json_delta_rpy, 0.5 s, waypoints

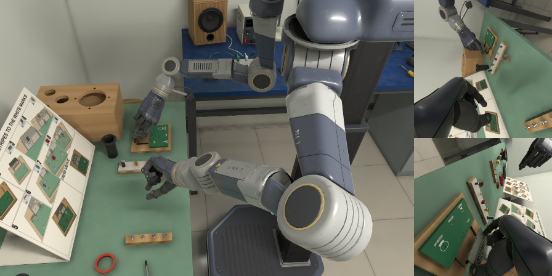R 482 -153 49, 62 -2 -79, 3 100 0, 43, tips 15 8 124, 15 85 125, 6 45 63, -10 43 56, -22 42 51. L 418 194 151, 67 13 -73, -18 98 1, 4, tips 15 -33 125, 16 -60 125, 6 -44 74, -10 -40 66, -21 -39 59. Base. Camera 309 741 855, -5 -72 -69, -100 6 1

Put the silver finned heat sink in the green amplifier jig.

{"right": {"position": {"x": 0.1, "y": 2.0, "z": -10.0}, "rotation": {"roll": 0.5, "pitch": 0.0, "yaw": 3.0}, "grip": 0.28, "thumb": {"thumb_x": 1.5, "thumb_y": 21.2, "thumb_z": -2.1}, "index": {"index_x": 1.9, "index_y": -22.1, "index_z": -2.1}, "middle": {"middle_x": 0.0, "middle_y": 0.0, "middle_z": -0.1}, "ring": {"ring_x": -0.1, "ring_y": 0.2, "ring_z": -0.2}, "little": {"little_x": 0.7, "little_y": -1.0, "little_z": -0.1}}, "left": {"position": {"x": -0.5, "y": 0.0, "z": 0.4}, "rotation": {"roll": -0.4, "pitch": 0.0, "yaw": 0.0}, "grip": 0.04, "thumb": {"thumb_x": 0.5, "thumb_y": 1.2, "thumb_z": -0.1}, "index": {"index_x": -0.5, "index_y": -0.2, "index_z": 0.2}, "middle": {"middle_x": -0.1, "middle_y": 0.2, "middle_z": -0.8}, "ring": {"ring_x": -0.2, "ring_y": -0.4, "ring_z": 0.5}, "little": {"little_x": 0.4, "little_y": 0.1, "little_z": -0.6}}, "base": {"forward": 0.6, "left": -0.2, "turn_left": 0.0}}
